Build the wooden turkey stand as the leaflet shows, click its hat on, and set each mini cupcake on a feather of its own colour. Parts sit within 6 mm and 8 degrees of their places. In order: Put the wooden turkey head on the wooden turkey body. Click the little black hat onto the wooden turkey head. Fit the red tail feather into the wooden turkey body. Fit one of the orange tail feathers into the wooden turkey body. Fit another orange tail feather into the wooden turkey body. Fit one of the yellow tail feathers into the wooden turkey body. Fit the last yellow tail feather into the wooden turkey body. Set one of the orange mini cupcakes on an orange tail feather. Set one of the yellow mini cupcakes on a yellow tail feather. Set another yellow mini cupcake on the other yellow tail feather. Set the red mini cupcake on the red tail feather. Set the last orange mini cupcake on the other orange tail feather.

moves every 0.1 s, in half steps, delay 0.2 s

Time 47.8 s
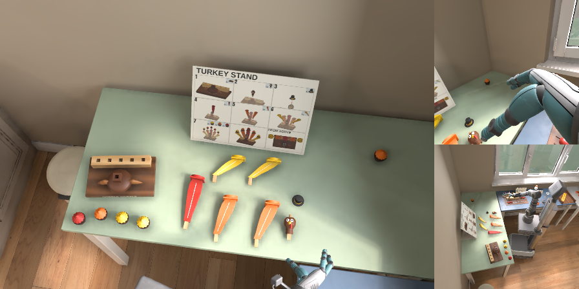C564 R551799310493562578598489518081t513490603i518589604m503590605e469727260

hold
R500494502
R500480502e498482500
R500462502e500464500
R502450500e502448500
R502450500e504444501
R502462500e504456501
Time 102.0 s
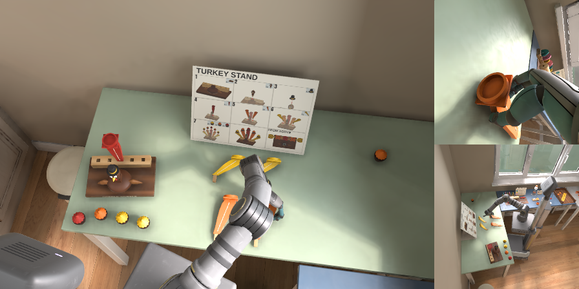C564 R533863361481593470590504456039t513513605i518564605m503564605e513763327

Rt501516497
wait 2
R494468503502500498500
R485438508505498495500
R462410521513496490500
R436402535520494483500
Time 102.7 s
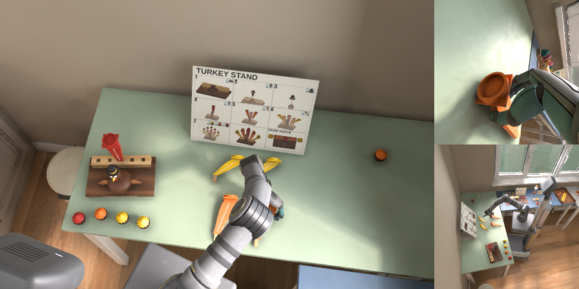C564 R533861361481594470590504456038t513513604i518564605m503564605e512760327

R412408550529492478500
R397420558535490475500e445434495
R387432562539490477500
R383440562541490478500
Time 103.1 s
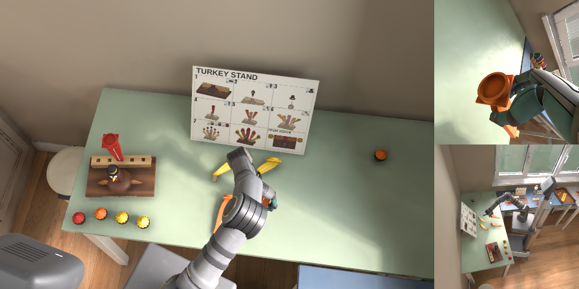C564 R521845369493598484592500460038t513513604i518564605m503564605e505747325

R379448561542490482500
R377452559544490484500
R374458557545490488500
R374462555547492490500
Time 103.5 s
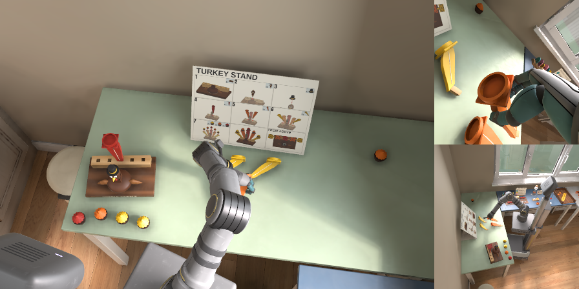C564 R504837378504600504594498465038t513513604i518564605m503564605e495740325

R372468554548492494500
R372472554550492495500
R373474549550492499500
R375476545549492504500
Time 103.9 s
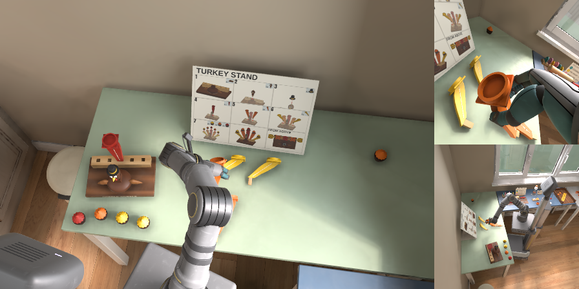C564 R484830388509595530595501469038t513513604i518564605m503564605e485738328

R378478541549492506500
R380478536549490507500
R383478530548488510500e453510514
R384476526548488512500
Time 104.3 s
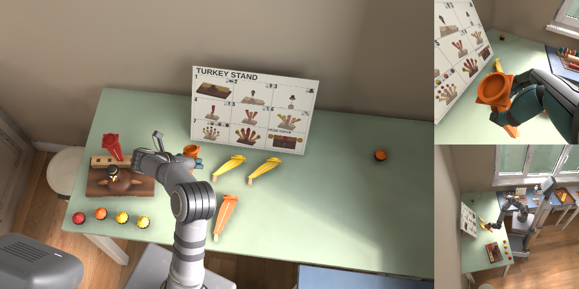C564 R463826397506583556596509475038t513513604i518564605m503564605e476739330

R388476519547486516500
R387476515547486518500
R385484515543484518500
R387498517541484517500
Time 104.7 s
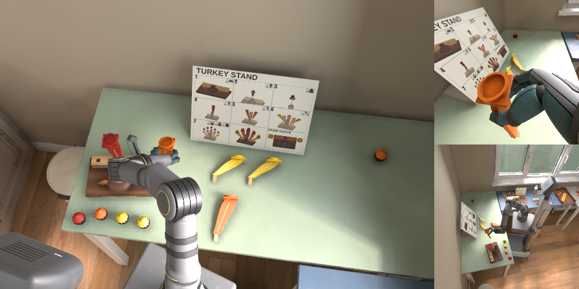C564 R442822402495563578597523487038t513513604i518564605m503564605e469740332

R404518525530488514500
R427534526519492509500
R459530522
R481518511
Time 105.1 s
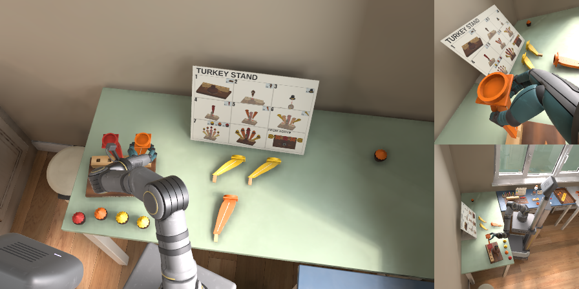C564 R425823406485547587595532499038t513513604i518564605m503564605e460746335

hold
R500500500
hold
hold
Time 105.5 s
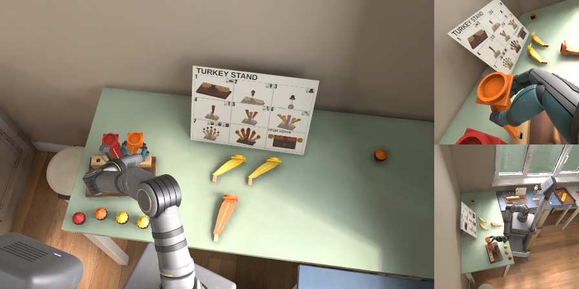C564 R422825407484545588595533500038t513513604i518564605m503564605e458749337

R502500500
R502502498498502500500
R502506498
R500508498
R500508498
R500506500
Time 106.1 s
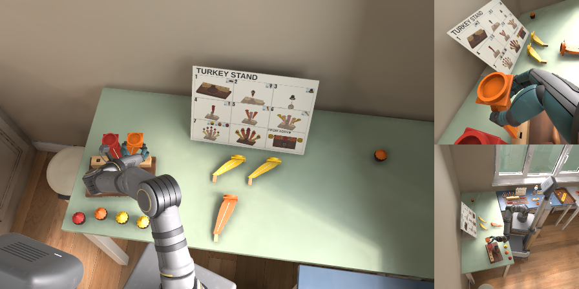C564 R422826407485546588595533499038t513513604i518564605m503564605e458750337

R502506500
R502504500
R502504500
R502504500
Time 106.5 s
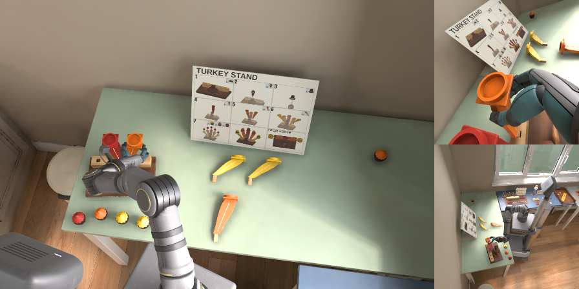C564 R422827407485546588595533499038t513513604i518564605m503564605e457750337

R502504500
R502504500
R502506500
R502508500
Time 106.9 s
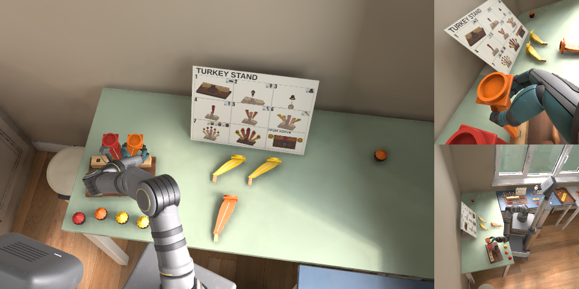C564 R422828407485546588595532499038t513513604i518564605m503564605e457751338

R502510500
R502512500
R502514500i499489498m501493498
R502514500
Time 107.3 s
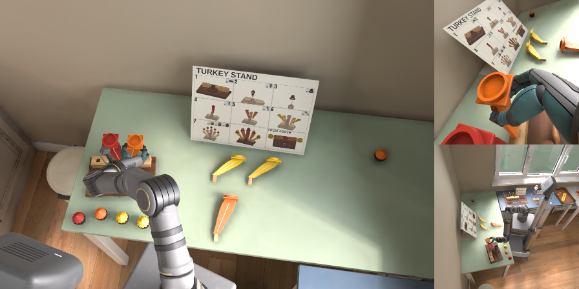C564 R422830407485546588595532499038t513513604i518564605m503564605e457752338

R502512500
R502512500
R502512498
R502514498
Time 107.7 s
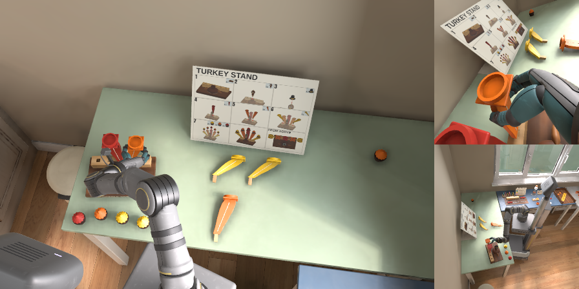C564 R422832407485546588595532499038t513513604i517564605m504564605e456754339

hold
R502506500
hold
hold
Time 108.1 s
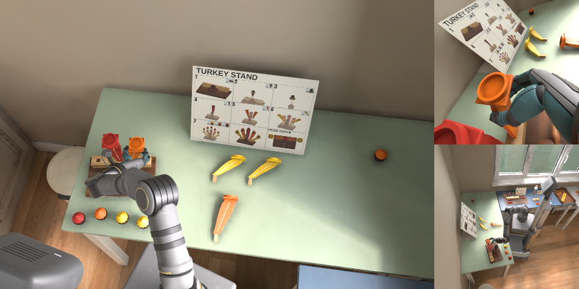C564 R422834407485546588595532499038t513513604i517564605m504564605e456755339

Rt500512498i500492499m500496499
Rt500504500i500497500m500498500
Rt500499500i500501500m500501500
Rt500499500i500501500m500501500
Rt500498500i500502500m500502500
Rt500498500i500502500m500503500
Rt500495500i500506500m500506500
Rt499495500i500506500m500507500
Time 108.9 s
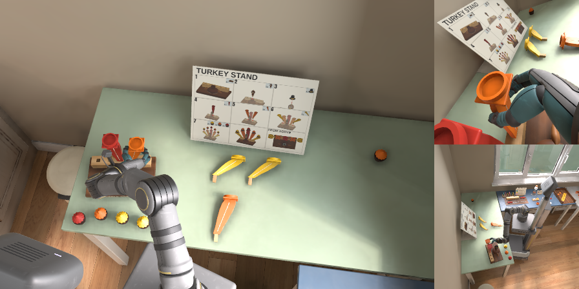C564 R422834407485546588595532499043t514510605i518567605m504566605e456755339

hold
hold
R501496496
R505486479
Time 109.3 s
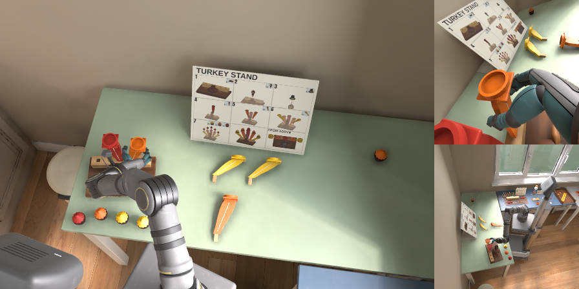C564 R422834407485546588595533499054t513506605i518572605m504573605e456755339

R510474456
R521464429494502499500
R529462417488502498500t500497500i500503500m500503500
R541482430475506495500
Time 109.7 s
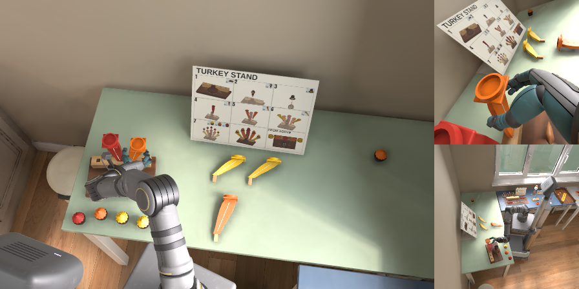C564 R423831402485546587595533499054t513506605i518572605m504573605e457750337

R550506455465508493500t500498500
R560526478457508492500e543496502
R570534493453508492500
R581534499451508493500
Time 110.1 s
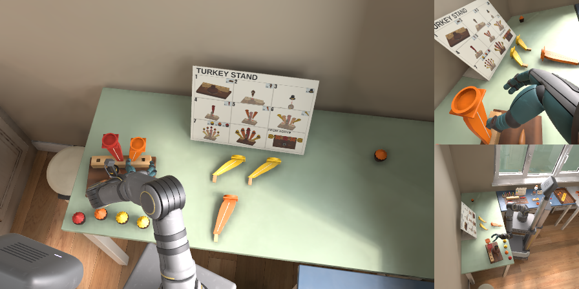C564 R431832392490563577596528489059t513503605i518575605m504576605e462744335

R593530504451508493500
R603526504451508493500
R616522505453506492500
R625518499453506494500
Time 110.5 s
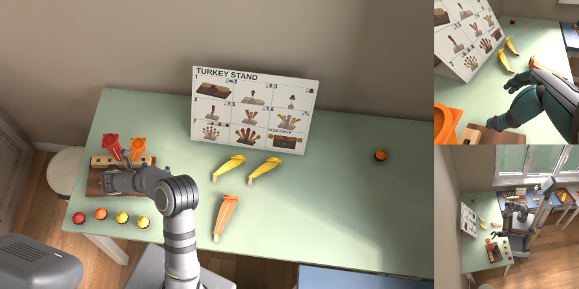C564 R446837392497582557596519479059t513503605i518575605m504576605e471745336

R630516493451506496500
R631514480451506498500
R625514469450504503500
R620512460450504505500
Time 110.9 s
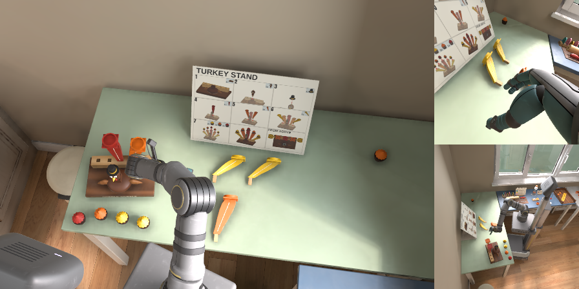C564 R467841390500594533595510472059t513503605i518575605m504576605e481746335

R613508455451506509500
R606506449453506510500
R602504448453506512500e562512482
R597508445453506514500
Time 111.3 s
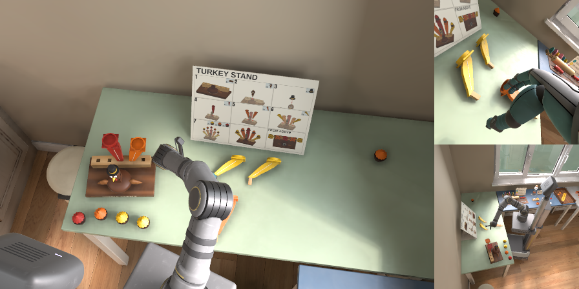C564 R483842383497599510594506467059t513503605i518575605m504576605e491746332

R589516444453506514500
R569536446461504513500
R546552455473504510500
R526546470484502504500
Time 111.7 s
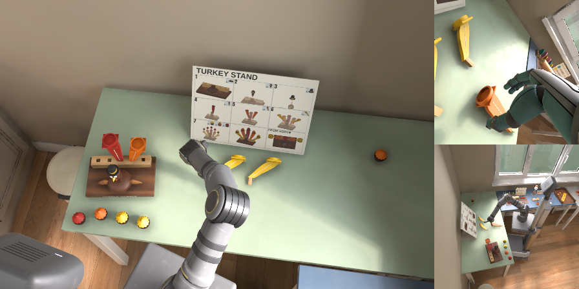C564 R498846372488598483593505463059t513503605i518575605m504576605e500749330

R512528484
R503510494498500500500
hold
hold
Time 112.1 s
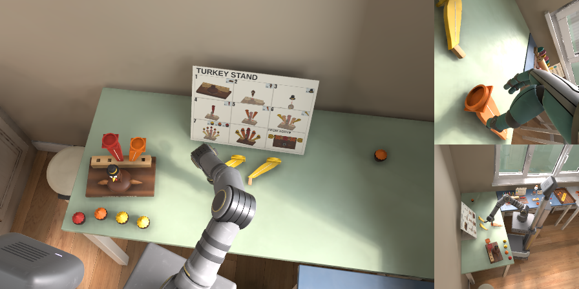C564 R500851369487597478592504462059t513503605i518575605m504576605e502753331

hold
R497526494
R494552489t500502500i500498500m500497500
R492570485t500504500i500497500m500499500
R492566485t500501500i500498500m500498500
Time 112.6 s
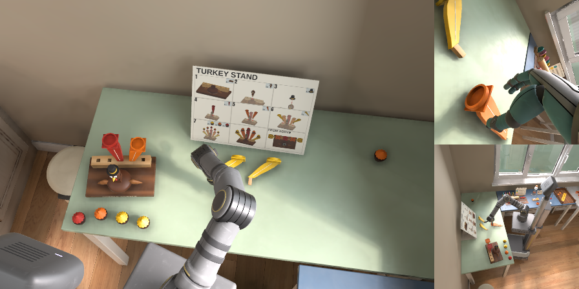C564 R500852368487597478592504462059t513503605i518575605m504576605e502755331

R494546489t500504500i500497500m500499500
Rt499500500i499500500
hold
Rt500502500i500497500m500497500
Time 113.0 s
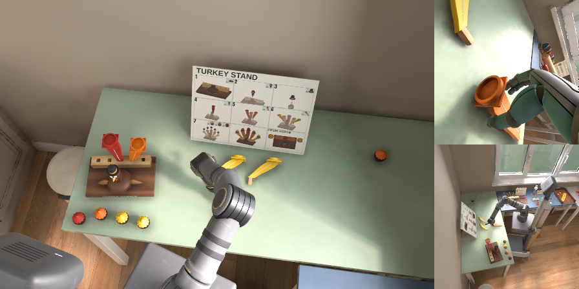C564 R499863366487597478592504462053t513507605i518572605m504573605e502759334

Rt500504500i500495500m500495500
hold
Rt500504500i500495500m500495500
Rt500504500i500495500m500495500
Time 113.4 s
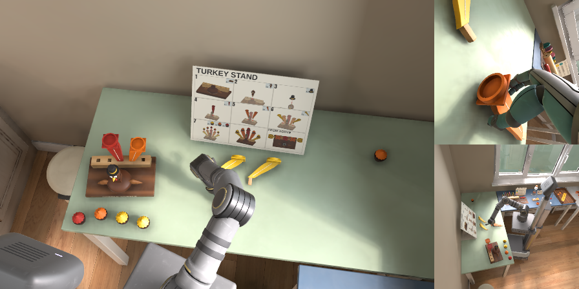C564 R498863366487597478592504462047t513509605i517568605m504569605e502760334

Rt500504500i500495500m500495500
Rt500504500i500495500m500495500
Rt500499500i500501500m500495500
Rt500503500i500498500m500499500
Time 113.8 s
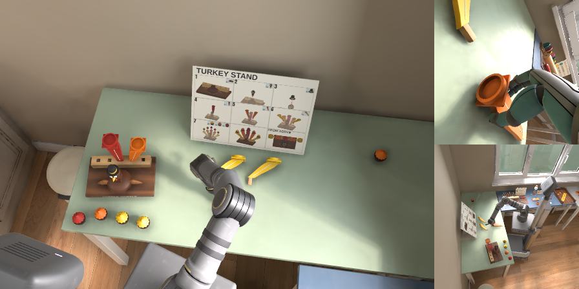C564 R498863366487597478592504462041t513511605i517565605m504565606e502760334

Rt501509499i500495499m500498499
Rt501516497i500490498m500497498
Rt501516497m500496498
Rt501516497i500489498m500494498
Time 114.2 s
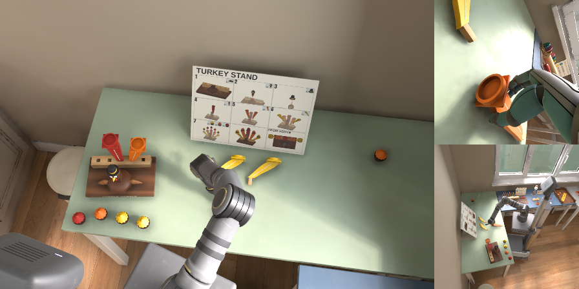C564 R498863366487597478592504462039t513512605i518564605m504564605e502760334

Rm500494499
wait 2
R502480500
R502458500
R500432500
R500418500
